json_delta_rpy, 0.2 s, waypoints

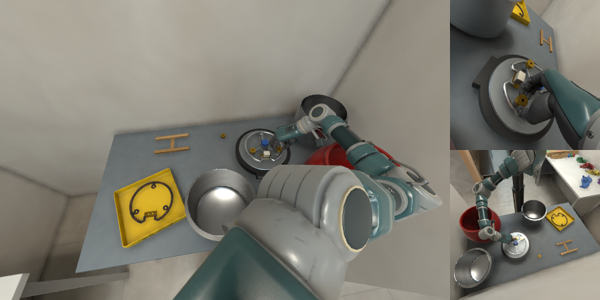R 202 -547 104, 0 0 -100, 78 62 0, 19, tips 14 30 124, 24 64 125, 6 63 125, -10 40 59, -21 40 54. Base. Head -48 56. Camera 98 -60 734, 37 -41 -83, -74 -67 0

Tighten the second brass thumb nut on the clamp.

{"arm": {"position": {"x": -2.9, "y": 2.1, "z": -1.4}, "rotation": {"roll": 0.0, "pitch": 0.0, "yaw": -28.5}, "grip": 0.04, "thumb": {"thumb_x": 4.1, "thumb_y": 19.8, "thumb_z": -5.9}, "index": {"index_x": -1.3, "index_y": -9.9, "index_z": -2.9}, "middle": {"middle_x": -0.1, "middle_y": -8.0, "middle_z": -3.0}, "ring": {"ring_x": -0.9, "ring_y": 0.1, "ring_z": -1.3}, "little": {"little_x": 0.0, "little_y": 1.0, "little_z": -2.0}}, "base": {"forward": -0.1, "left": 0.1, "turn_left": 0.0}, "head": {"pan": 0.1, "tilt": 0.0}}
